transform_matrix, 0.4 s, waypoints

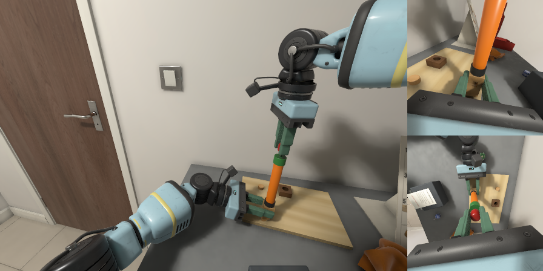R 580 -189 258, 1 0 -100, 100 -3 1, 21. L 574 -189 51, -19 -96 -20, -98 19 0, 28. Base. Camera 223 0 465, 90 0 -45, 0 -100 0
right matrix: 0.034 0.999 0.006 0.580 0.999 -0.034 -0.002 -0.189 -0.002 0.006 -1.000 0.258; gripper: 0.021
left matrix: -0.041 -0.981 -0.190 0.574 -0.193 0.194 -0.962 -0.189 0.980 -0.003 -0.197 0.051; gripper: 0.028
base: 0.000 0.000 0.000

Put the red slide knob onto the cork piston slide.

right matrix: 0.624 0.781 0.006 0.581 0.781 -0.624 -0.002 -0.189 0.002 0.006 -1.000 0.252; gripper: 0.000
left matrix: -0.042 -0.981 -0.191 0.575 -0.198 0.195 -0.961 -0.188 0.979 -0.003 -0.202 0.048; gripper: 0.000
